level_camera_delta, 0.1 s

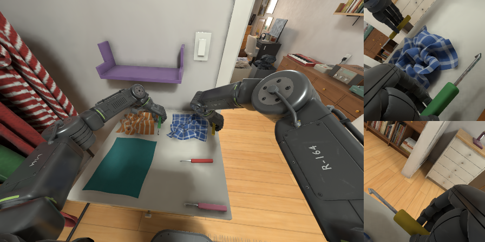R 181 461 457, 1 99 16, 100 0 -10, 11, tips 14 28 105, 17 53 105, 3 51 105, -10 49 103, -23 49 92. L -115 474 498, 0 100 9, -100 0 10, 11, tips 13 -26 105, 17 -50 106, 3 -49 106, -10 -48 103, -24 -46 92. Base. Head 6 43. Camera 1335, 1 69 73, 100 -2 0

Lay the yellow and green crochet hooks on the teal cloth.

R499492496500500500489t499515495i500492498m500496499r500498500l500501500 L500495493499500500489t500484495i500510496m500504498r500502499l500500500 B500500500 E500500
